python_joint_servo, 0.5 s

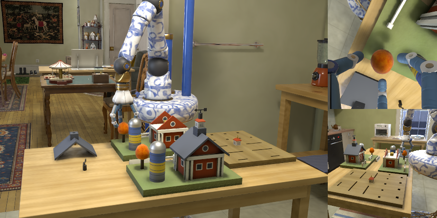R joints 3 23 -25 133 24 27 -70, 359 -135 92, 1 2 -100, 92 38 2, 68, tips 0 -47 146, 34 20 147, -34 20 147. Torso joints 581. Base. Camera 1902 88 488, -98 -3 -21, -3 100 2
arm.servo_j([0.044, 0.407, -0.441, 2.328, 0.424, 0.476, -1.224])
arm.gripper.move(0.068)
arm.move_thumb(0.000, -0.047, 0.146)
arm.move_index(0.034, 0.020, 0.147)
arm.move_middle(-0.034, 0.020, 0.147)
torso.move(0.581)
base.move(0.000, 0.000, 0.000)

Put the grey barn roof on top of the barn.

arm.servo_j([0.004, 0.409, -0.572, 2.196, 0.397, 0.635, -0.967])
